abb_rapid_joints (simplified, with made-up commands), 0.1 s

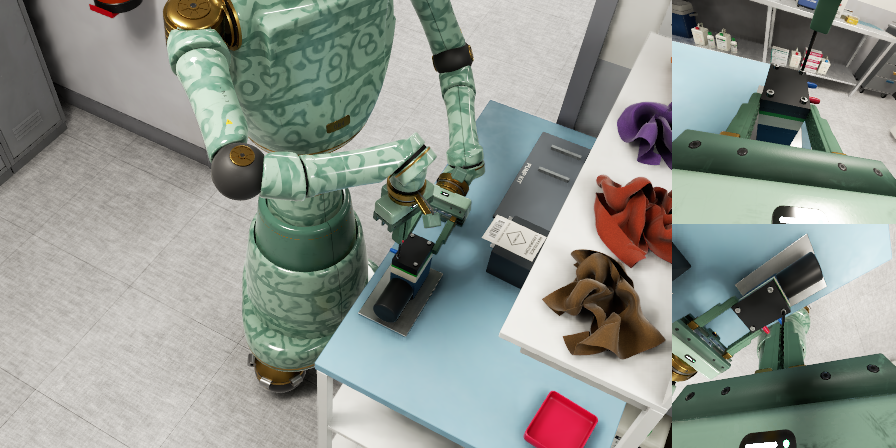R joints 82 20 -94 95 110 -100 -82, 435 -54 184, -1 0 -100, 14 -99 0, 3. L joints 10 24 -37 94 101 -35 116, 425 18 102, 42 -87 -26, -90 -43 0, 56. Torso joints 433. Base. Camera 1093 -662 1296, -52 36 -77, 56 83 1
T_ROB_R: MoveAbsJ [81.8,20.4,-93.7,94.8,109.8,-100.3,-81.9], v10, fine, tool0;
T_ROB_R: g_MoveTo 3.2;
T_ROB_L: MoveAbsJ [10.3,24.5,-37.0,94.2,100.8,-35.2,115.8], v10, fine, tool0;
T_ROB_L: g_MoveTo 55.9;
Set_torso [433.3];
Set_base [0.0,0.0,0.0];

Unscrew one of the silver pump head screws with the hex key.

T_ROB_R: MoveAbsJ [79.1,20.9,-90.1,94.9,109.1,-103.6,-110.8], v150, fine, tool0;
T_ROB_R: g_MoveTo 0.0;
T_ROB_L: MoveAbsJ [10.1,24.4,-36.9,94.3,100.5,-34.8,115.8], v20, fine, tool0;
T_ROB_L: g_MoveTo 45.7;
Set_base [0.0,0.1,0.0];
